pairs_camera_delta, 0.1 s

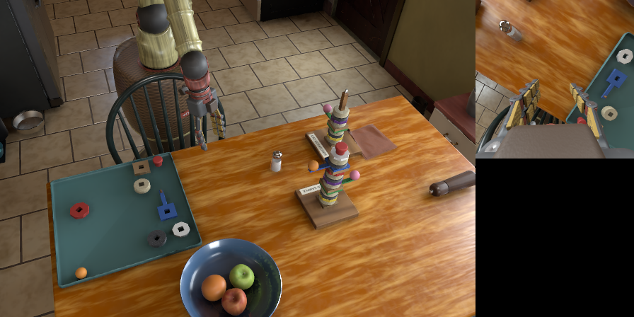R -89 -69 1382, 14 73 67, -59 60 -54, 69. Base. Camera 1130, 1 -68 -73

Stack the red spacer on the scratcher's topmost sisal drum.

position x=-49 y=+22 z=-9 rotation rx=-0.6 ry=-0.6 rz=+0.0
